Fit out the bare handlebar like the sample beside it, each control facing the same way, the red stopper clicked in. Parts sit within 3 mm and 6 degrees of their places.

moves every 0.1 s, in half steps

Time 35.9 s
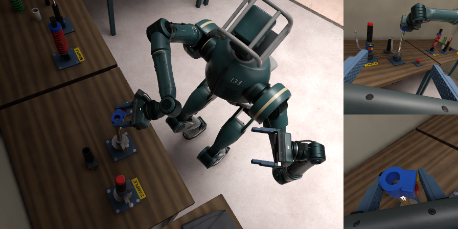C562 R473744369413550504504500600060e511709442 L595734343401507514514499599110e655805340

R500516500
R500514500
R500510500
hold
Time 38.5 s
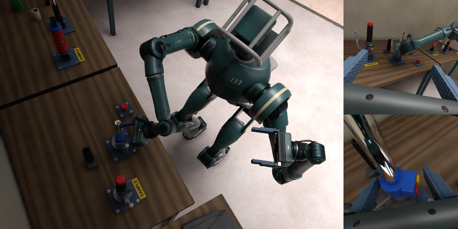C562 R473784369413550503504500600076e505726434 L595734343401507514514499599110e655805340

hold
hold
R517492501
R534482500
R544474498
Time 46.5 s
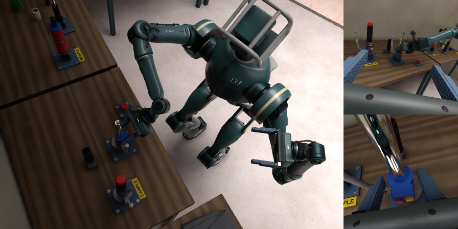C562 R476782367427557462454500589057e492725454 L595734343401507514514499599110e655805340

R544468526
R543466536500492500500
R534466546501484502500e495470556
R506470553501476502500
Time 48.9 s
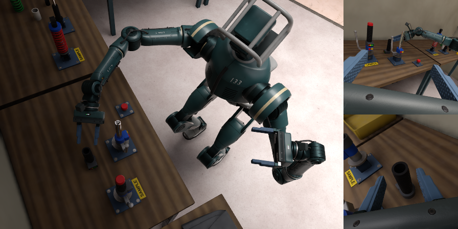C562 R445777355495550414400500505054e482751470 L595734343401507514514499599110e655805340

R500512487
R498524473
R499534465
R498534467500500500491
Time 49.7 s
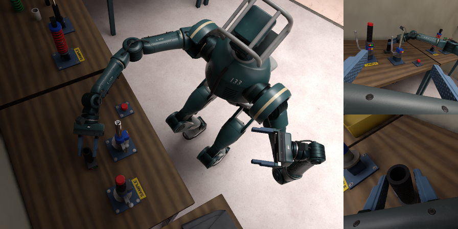C562 R445786346495550414400500505045e484757460 L595734343401507514514499599110e655805340

hold
R500500500500500500460
R500500500500500500460
R500500500500502500460
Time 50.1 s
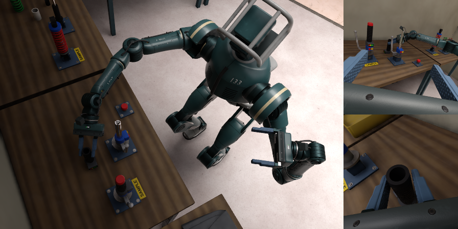C562 R445786346495550414400500505038e484757459 L595734343401507514514499599110e655805340

R500500500500500500467
hold
hold
hold
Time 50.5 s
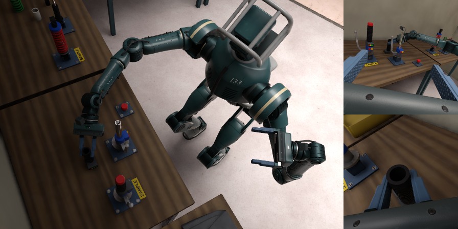C562 R445786346495550414400500505032e484757459 L595734343401507514514499599110e655805340

R500484500
R501464502
R504436505
R507416508
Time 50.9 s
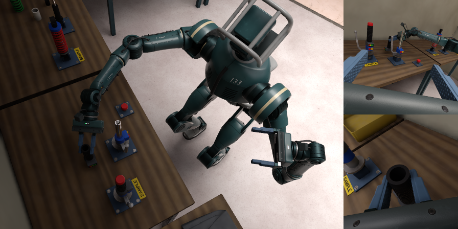C562 R445777347495550414400500506032e484753460 L595734343401507514514499599110e655805340

R509402510
R516396510
R523394512
R527396512
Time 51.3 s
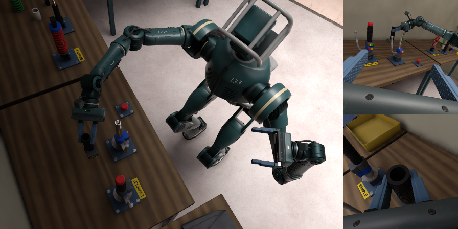C562 R449756349495550414400500506032e484742463 L595734343401507514514499599110e655805340

R532396513
R535398516e511442515
R541402516e514442517
R548402518e516444516
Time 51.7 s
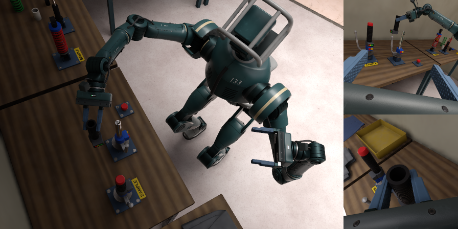C562 R457734352495550414400499506032e487730466 L595734343401507514514499599110e655805340

R557410519499494498500e516454516
R562412524499488498500
R574426528500482500500
R586438533500476500500
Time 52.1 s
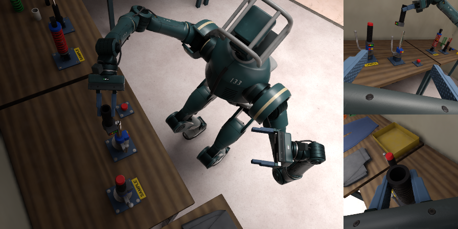C562 R471717358503550414400500496032e490721470 L595734343401507514514499599110e656805340

R593466539500470500500
R594492545500466500500
R584522546500468500500
R569538543500474500500
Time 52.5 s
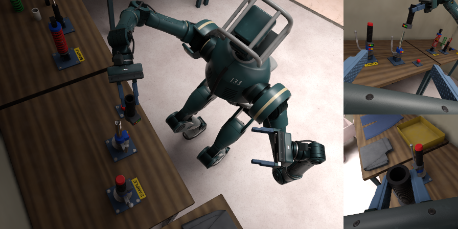C562 R488716366520550416403500477032e488722478 L595734343401507514514499599110e656805340

R547536535500482500500
R527526525
R513514513
hold
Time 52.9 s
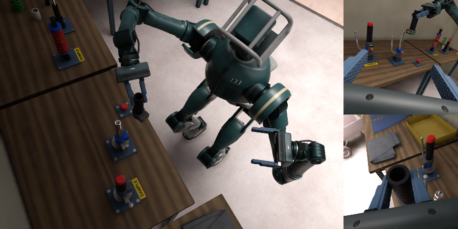C562 R495721371527550418405500469032e486726484 L595734343401507514514499599110e656805340

R500502500
hold
R497500499
R483500493
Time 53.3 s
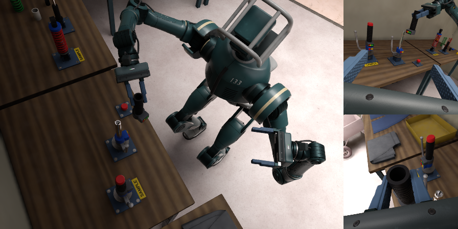C562 R494722371527550418405500469032e486726484 L595734343401507514514499599110e656805340

R464500486500498500500
R445500478e500502466
R434500473500498500500e501500458
R434500471e504500453
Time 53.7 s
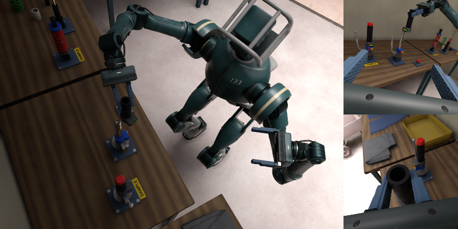C562 R484722367528550418405500468032e486727477 L595734343401507514514499599110e655805340

R443504474498498501500
R463512484
R484518495
R497520499
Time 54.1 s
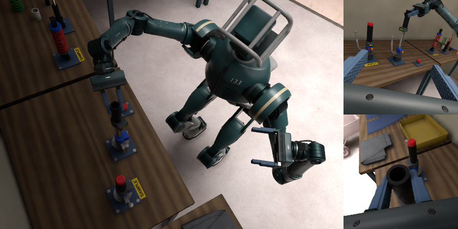C562 R476725364529550418406500467032e486729471 L595734343401507514514499599110e655805340

R500516500
R500512500
hold
hold
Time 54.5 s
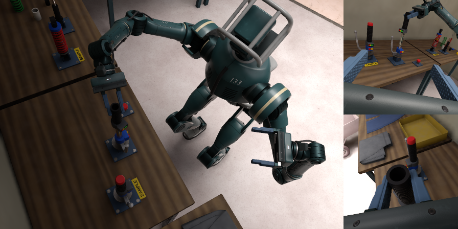C562 R476727363529550418406500467032e485730472 L595734343401507514514499599110e655805340

hold
R500514500
R500532500
R498558501
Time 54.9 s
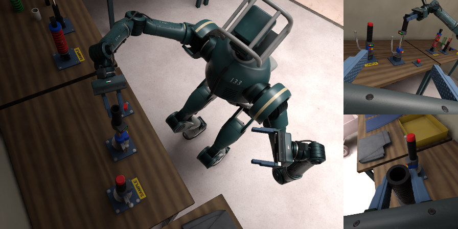C562 R476731363528550418406499467032e485732473 L595734343401507514514499599110e655805340

R500576500
R500588500
R500588500
R500570500
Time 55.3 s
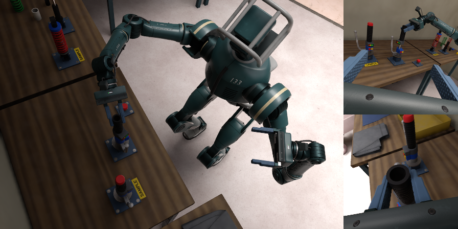C562 R476749364529550418406500467032e482740478 L595734343401507514514499599110e655805340

R498550501
R498532501
R500526500
R500514500
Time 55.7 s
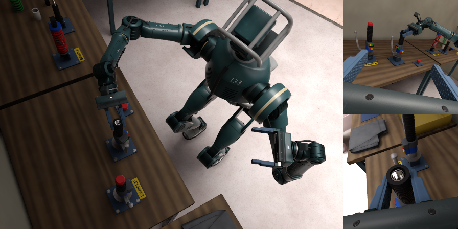C562 R476756364529550418406499467032e481745479 L595734343401507514514499599110e655805340

hold
hold
hold
R500500500500500500516
hold
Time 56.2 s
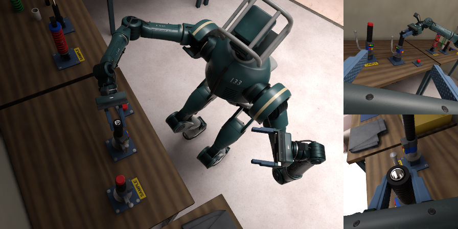C562 R476756364528550418406499467038e481745479 L595734343401507514514499599110e655805340

hold
R500500500
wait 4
R495492512
R490482528500502500500e500486521
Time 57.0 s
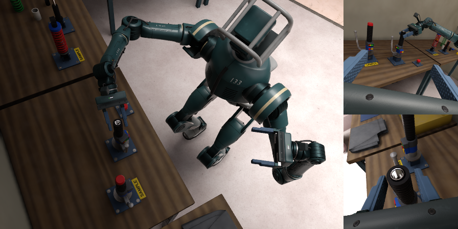C562 R476756364529550418406499467048e481745480 L595734343401507514514499599110e655805340

R484474543500506500500
R484472549502510499500
R488476542502520499500
R497484528504530501503
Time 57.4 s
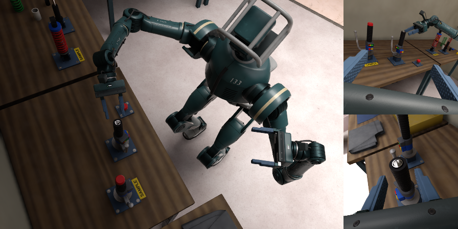C562 R473751373522551417403500475048e482741489 L595734343401507514514499599110e656805340

R506490517504536501500
R510492511502538499500
R511494507502538499500
R512494505504538499500
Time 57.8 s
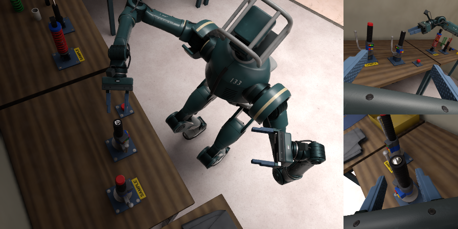C562 R474749376502552415400500498051e485734496 L595734343401507514514499599110e656805340

R513496500504536499500
R512498498504536499503
R511498494504538499500e517448482
R510500491503538497500
